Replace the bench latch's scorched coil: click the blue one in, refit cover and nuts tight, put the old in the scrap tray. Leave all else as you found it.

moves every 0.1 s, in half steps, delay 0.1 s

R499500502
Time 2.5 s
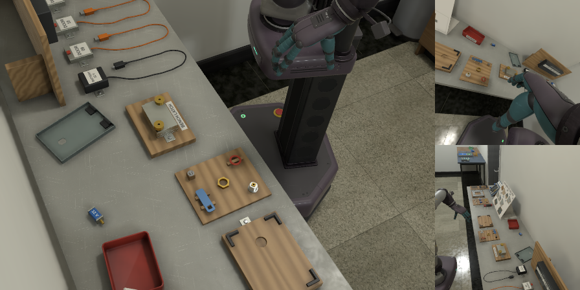C553 R558689446500600500401500483096t515488623i521606624m504606625r487607622l472604602e559622537

B499505500
B495516500
B490531500
B487544500
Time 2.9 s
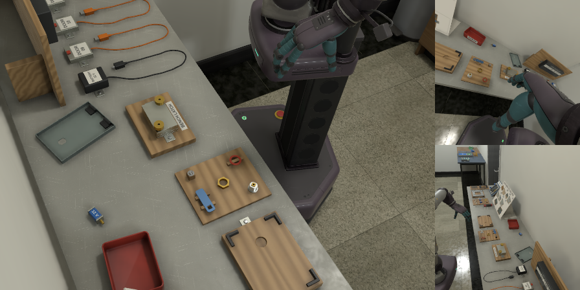C553 R558689444500600500401500483096t515488623i521606624m504606625r487607622l472604602e560622534

B485551500
B485551500
R501498503 B487544499
B490532499
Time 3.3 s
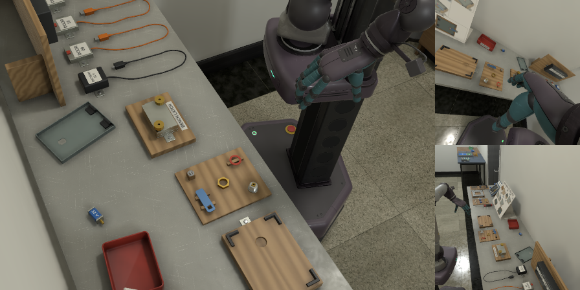C553 R570689421500600500401500483096t515488623i521606624m504606625r487607622l472604602e570622515

B495517500
hold
hold
hold
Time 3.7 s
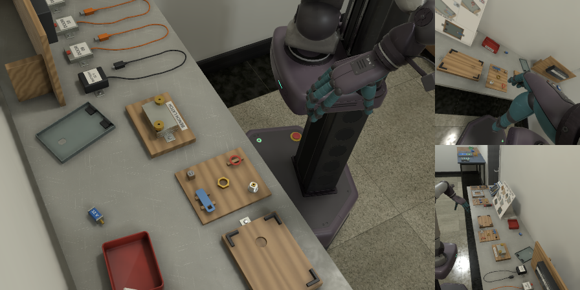C553 R573689416500600500401500483096t515488623i521606624m504606625r487607622l472604602e574622507

hold
hold
hold
hold
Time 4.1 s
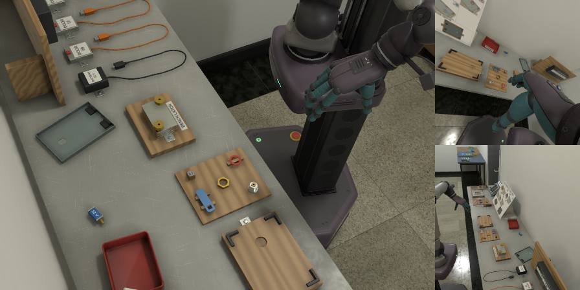C553 R572689416500600500401500483096t515488623i521606624m504606625r487607622l472604602e574622507

hold
R499504502
R499516502e499516497
R499530502e499532497
R499536502e500542500
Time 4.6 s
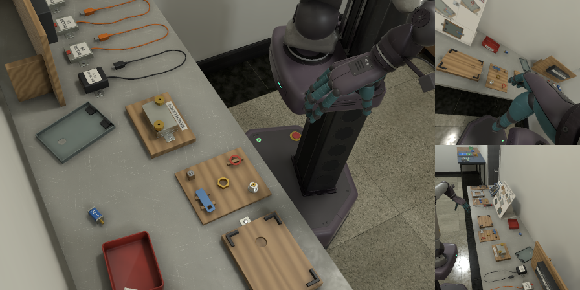C553 R573691416500600500401500483096t515488623i521606624m504606625r487607622l472604602e574622506

R499530502e500534500
hold
hold
hold
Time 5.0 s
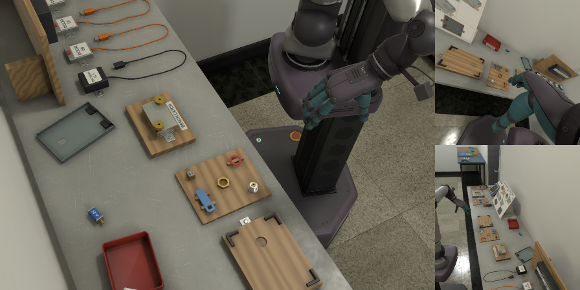C553 R572695416500600500401500483096t515488623i521606624m504606625r487607622l472604602e574628507

R457500507
R417500510
R383498519
R378498526
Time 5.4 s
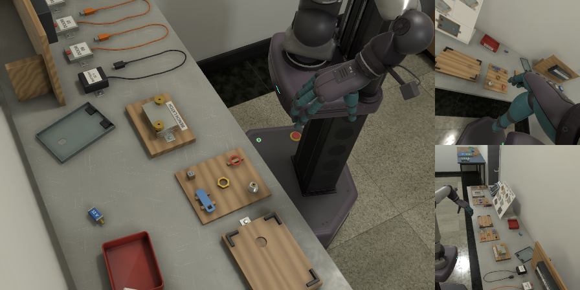C553 R564695416500600500401500483096t515488623i521606624m504606625r487607622l472604602e574628509

R379498535
R381500542
R385498552
R389498560
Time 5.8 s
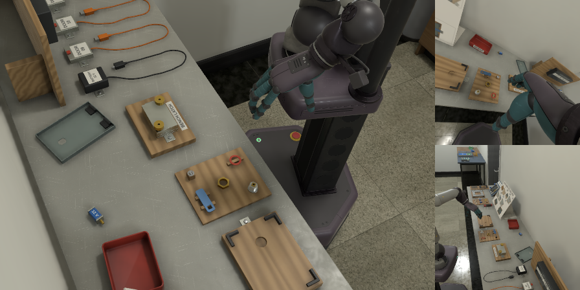C553 R543695422500600500401500483096t515488623i521606624m504606625r487607622l472604602e576628516

R394498568
R397498572
R399500577
R402500580
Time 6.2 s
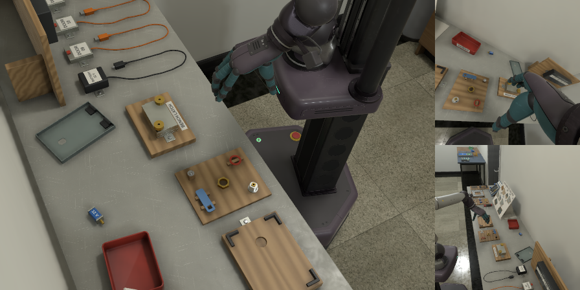C553 R524695433500600500401500483096t515488623i521606624m504606625r487607622l472604602e581628522

R405498583
R408500587
R411500590
R414506593
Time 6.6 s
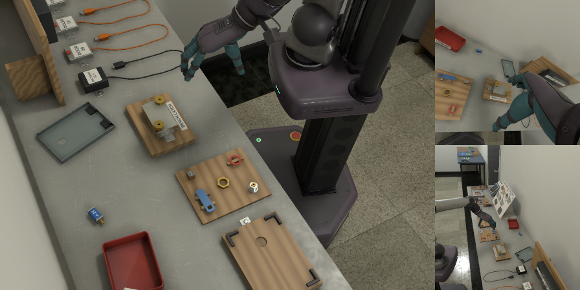C553 R508695447500600500401500483096t515488623i521606624m504606625r487607622l472604602e585629526

R421520594
R428538590
R441564576
R455584562
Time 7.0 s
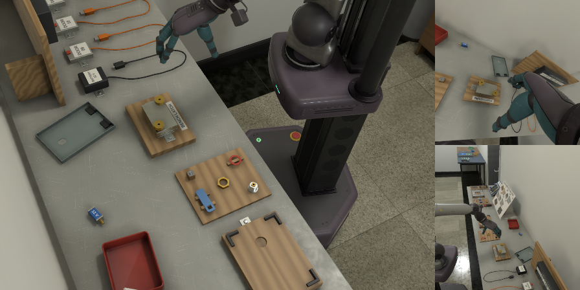C553 R494700463500600500401500483096t515488623i521606624m504606625r487607622l472604602e587630526

R472586539
R487572523
R496548509
R500528504
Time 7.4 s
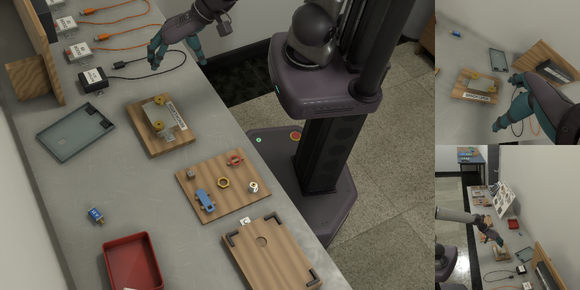C553 R489714469500600500401500483096t515488623i521606624m504606625r487607622l472604602e584629522

hold
R501504503
hold
hold
hold
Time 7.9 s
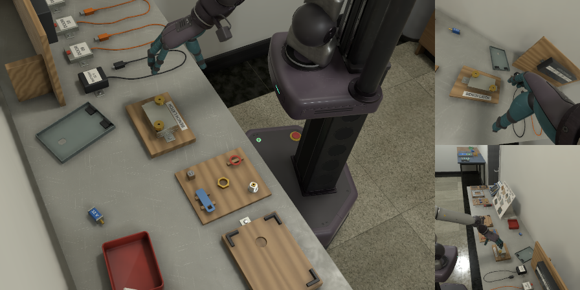C553 R489716469500600500401500483096t515488623i521606624m504606625r487607622l472604602e583629521

hold
R501498503
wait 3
Ri501500500r500492501l500499501
Ri502500500m501500500r500462496l502480507
Ri502500500m502500500r502437471l505448498
Rm502500500r502446450l507438471
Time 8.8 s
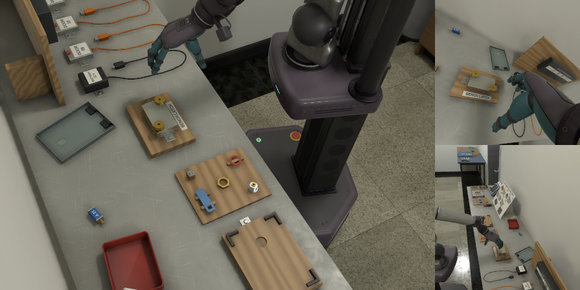C553 R489716470500600500401500483096t515488623i522605624m504606625r487581621l473592607e583629521

Rr502473451l505458452
Rr501495473l502486464
Rl500500482
Rr500501497
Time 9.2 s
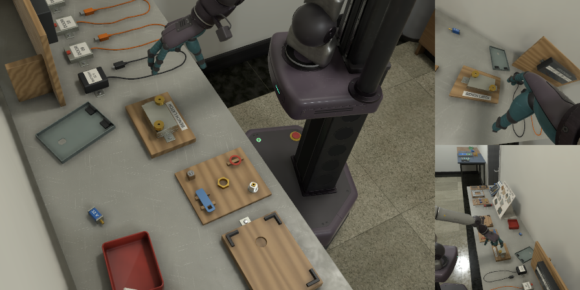C553 R489716470500600500401500483096t515488623i523606624m506606625r490540568l478538564e583629521

R496500500500518500500t500511501i501485501m500488500l501501496
R488500493500548500500t500512501
R479500488500578500500t500513501i500487500m500488500
R472504483500600500500t500512500i500489500m500488500
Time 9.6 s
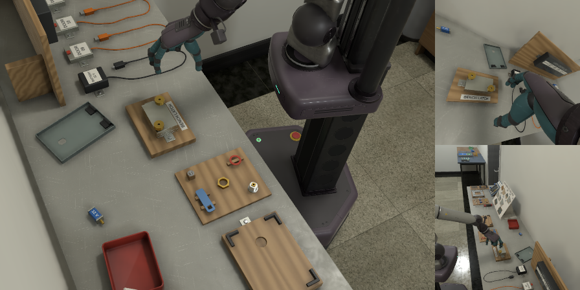C553 R488716469501600500400501499080t515498624i524591625m506596625r490540566l479539560e582628520

R469506481499612502500t500513500i500488500m500488500
R469512481499618502500t500512500i500488500m500488500
R470516482501622503500t500511500i500488500m500488500e405522390
R475520486502622501500t500510500i500495500m500488500e407534385
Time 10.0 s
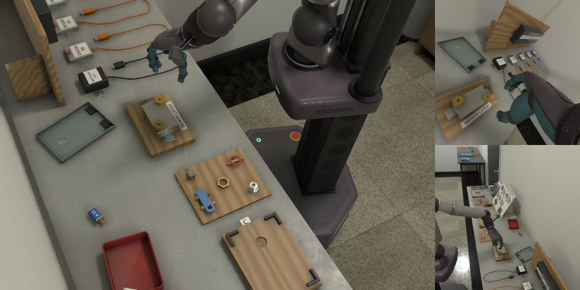C553 R482717465500600499421501561052t515513624i524578625m506581625r490540566l479539560e568628507

R479524488502622501500t500509500i500495500m500495500
R482528491500622500500t500502500m500495500
R486532492500620500500t500503500m500498500
R491536496500620500500t500507498i499495499m500494498r500500499
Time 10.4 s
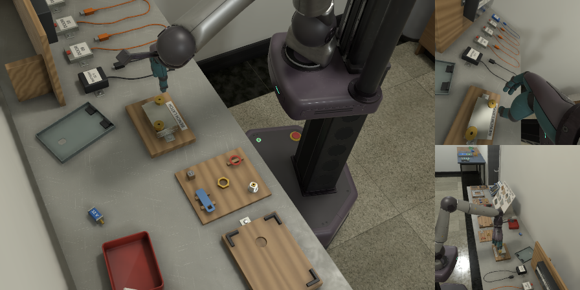C553 R478722463500600500483500599036t515521625i524571625m506572625r490540566l479539559e553635487

R494536498500616500500t500502500i500499500m500499500r501500500
R498530499500600500500
R499522502500578500500
R501514503500550500500i500501500
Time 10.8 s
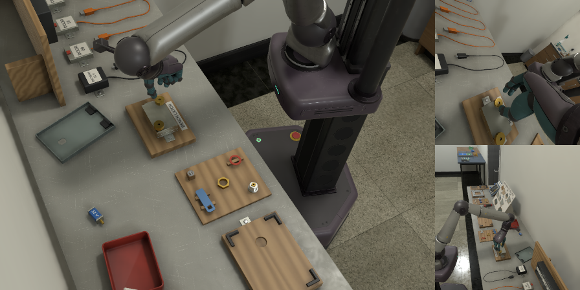C553 R477728462500600500547500588032t515523624i524570625m506570625r491540566l479539559e539645477

R501508503498530499500r499500500
hold
hold
hold
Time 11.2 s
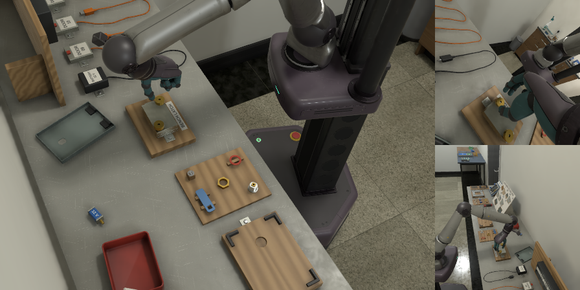C553 R477730462500600500563500578033t515523625i524570625m506570625r490540566l479539559e536647475

R501500503500500500500
hold
hold
R502524501
R504546500
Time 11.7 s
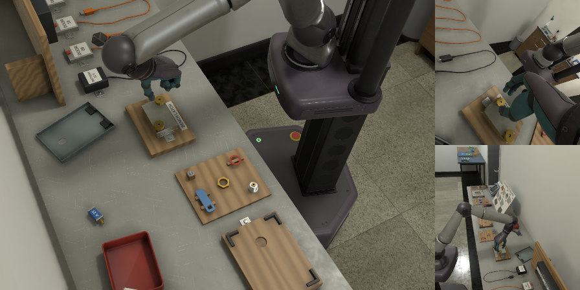C553 R477730462500600500563500578033t515523625i524570625m506570625r490540566l479539559e535648475

R505554498
R503544499
R502526501
hold
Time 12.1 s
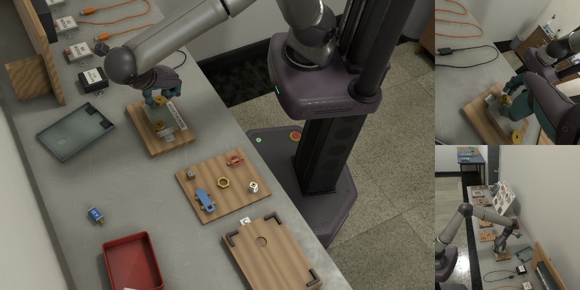C553 R477737462500600500563500578032t515523624i524570625m506570625r490540566l479539559e534650473

hold
hold
R503504503
R503496503t500504501i500495500m500495500
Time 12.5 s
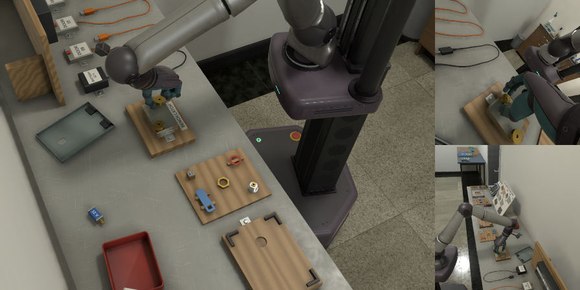C553 R477737461499600499563502578031t515524624i524570625m506570625r490540566l479539559e534649474

R503494503503498497500t500509500
Rt500505500i500495500m500495500
Rt500506500i500495500m500495500
Rt500501500i500499500m500499500
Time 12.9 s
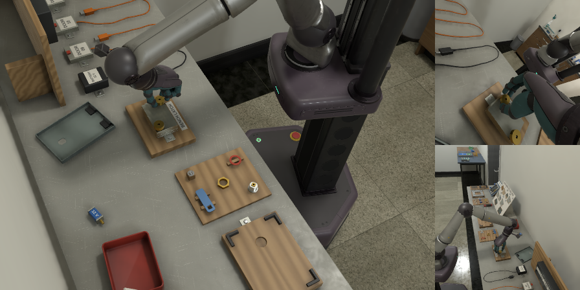C553 R477737461500600500562500578021t515529625i524565625m506565625r490540566l479539559e534649473

Rt501506498i500498499m500498499r500500499l500500499
R501498503t501512496i499497498m500496497r500500497l500500497
Rt501514495i499495498m500495497
Rt501513496r500500497
R502496505500476500500t502519494i499492498m500492497r500500497l501501498
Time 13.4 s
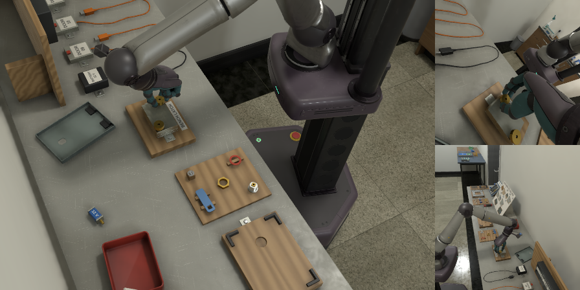C553 R477737461500600500562500578017t515531624i523563624m506563624r490540564l479539557e534650473

R502496505500434500500t502521493i499491498m500491497l501501498
R502496505500396500500r500500497l501501498
R503496503500374500500r500501497l500500498e562450535
R500496504500368500500l500500498
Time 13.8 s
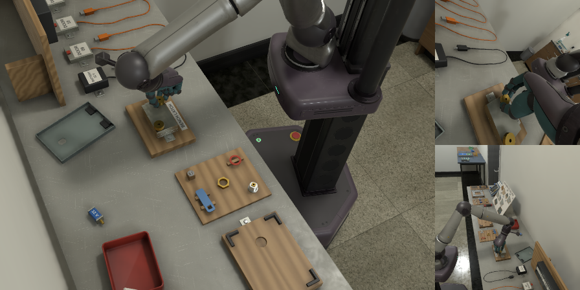C553 R477737461500600500535500594016t515531624i524562625m506562624r490540561l479540555e538646474

R501496503500366500500r500501497l500500498
R500496504500366500500t501522492l500501498
R501496503499366502500
R501496503499366502500r500501499l500501499
